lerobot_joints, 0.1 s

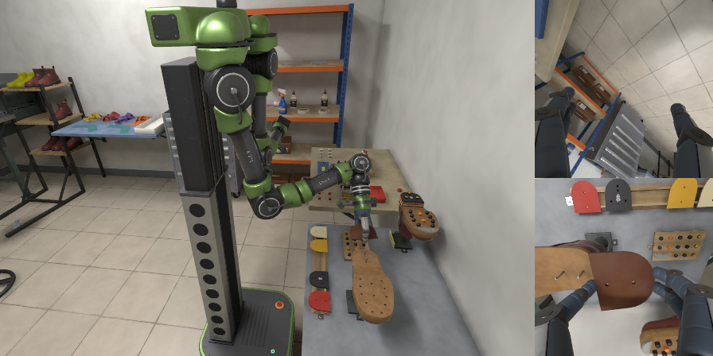R joints -26 7 100 -43 -112 -79, 493 -103 1033, 13 0 -99, -6 100 0, 73, tips 0 -45 145, 12 46 146, -12 45 146. L joints 79 -14 117 -28 -108 -33, 83 564 1004, -2 48 -88, -70 -63 -33, 126, tips 0 75 145, 12 -74 147, -12 -74 147. Torso joints 818. Base. Camera 306 -954 1703, -16 86 -48, 99 16 -3
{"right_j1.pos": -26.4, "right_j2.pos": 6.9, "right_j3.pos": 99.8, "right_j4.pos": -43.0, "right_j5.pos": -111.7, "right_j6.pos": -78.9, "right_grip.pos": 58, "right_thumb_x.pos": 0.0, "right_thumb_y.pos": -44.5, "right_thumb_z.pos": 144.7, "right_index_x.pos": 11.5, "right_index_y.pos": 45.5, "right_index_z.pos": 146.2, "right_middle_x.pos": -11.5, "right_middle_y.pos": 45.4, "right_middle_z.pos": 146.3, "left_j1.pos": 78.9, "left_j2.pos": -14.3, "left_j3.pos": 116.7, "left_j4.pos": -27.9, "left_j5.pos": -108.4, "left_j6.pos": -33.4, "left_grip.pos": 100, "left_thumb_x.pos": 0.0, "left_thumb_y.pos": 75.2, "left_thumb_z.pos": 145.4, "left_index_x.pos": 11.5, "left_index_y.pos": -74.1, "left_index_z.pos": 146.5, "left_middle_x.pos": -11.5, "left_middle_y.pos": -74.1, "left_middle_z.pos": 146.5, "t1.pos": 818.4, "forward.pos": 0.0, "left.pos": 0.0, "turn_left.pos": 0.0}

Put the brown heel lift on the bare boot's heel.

{"right_j1.pos": -24.9, "right_j2.pos": 8.0, "right_j3.pos": 97.8, "right_j4.pos": -42.6, "right_j5.pos": -111.8, "right_j6.pos": -76.5, "right_grip.pos": 46, "right_thumb_x.pos": 0.0, "right_thumb_y.pos": -9.9, "right_thumb_z.pos": 136.8, "right_index_x.pos": 11.5, "right_index_y.pos": 15.7, "right_index_z.pos": 141.2, "right_middle_x.pos": -11.5, "right_middle_y.pos": 15.6, "right_middle_z.pos": 141.4, "left_j1.pos": 79.1, "left_j2.pos": -14.4, "left_j3.pos": 116.7, "left_j4.pos": -27.9, "left_j5.pos": -108.3, "left_j6.pos": -33.5, "left_grip.pos": 100, "left_thumb_x.pos": 0.0, "left_thumb_y.pos": 75.2, "left_thumb_z.pos": 145.4, "left_index_x.pos": 11.5, "left_index_y.pos": -74.1, "left_index_z.pos": 146.5, "left_middle_x.pos": -11.5, "left_middle_y.pos": -74.1, "left_middle_z.pos": 146.5, "t1.pos": 818.4, "forward.pos": 0.0, "left.pos": 0.0, "turn_left.pos": 0.0}
